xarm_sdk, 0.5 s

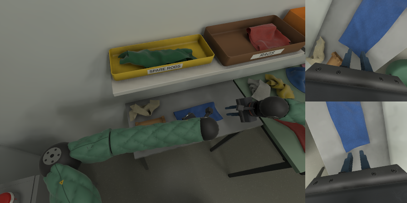R 679 -238 72, 45 27 -85, 89 -1 46, 22. L 664 -6 61, 47 1 -88, -79 -44 -43, 26. Base. Camera 417 211 748, 52 -9 -85, -21 -98 -3
right.set_servo_cartesian([679.3, -237.6, 72.0, 151.6, -14.2, 96.9])
right.set_gripper_position(169)
left.set_servo_cartesian([664.0, -6.4, 61.3, -154.1, -11.8, -66.3])
left.set_gripper_position(200)
base.move(0.0, 0.0, 0.0)

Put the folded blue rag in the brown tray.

right.set_servo_cartesian([677.6, -255.6, 86.3, 156.7, -23.4, 97.2])
right.set_gripper_position(192)
left.set_servo_cartesian([672.4, -27.5, 67.9, -163.4, -15.4, -46.7])
left.set_gripper_position(231)
base.move(-0.1, 0.0, 0.0)
